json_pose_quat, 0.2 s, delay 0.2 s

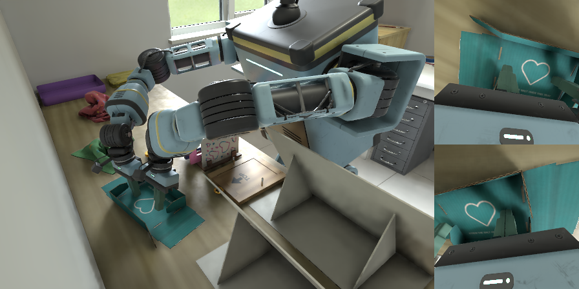R 538 -122 814, -7 16 -99, 33 -93 -17, 0. L 495 5 843, 21 13 -97, 36 -93 -5, 0. Base. Camera 594 631 1434, -36 -76 -54, -89 45 -4
{"right": {"position": [0.538, -0.122, 0.814], "rotation": [0.083, -0.981, -0.172, 0.019], "gripper": 0.000}, "left": {"position": [0.495, 0.005, 0.843], "rotation": [0.045, -0.976, -0.177, -0.117], "gripper": 0.000}, "base": [0.000, 0.000, 0.000]}

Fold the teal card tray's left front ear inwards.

{"right": {"position": [0.538, -0.122, 0.802], "rotation": [0.084, -0.981, -0.171, 0.020], "gripper": 0.005}, "left": {"position": [0.551, 0.048, 0.866], "rotation": [0.120, -0.962, -0.188, -0.156]}}
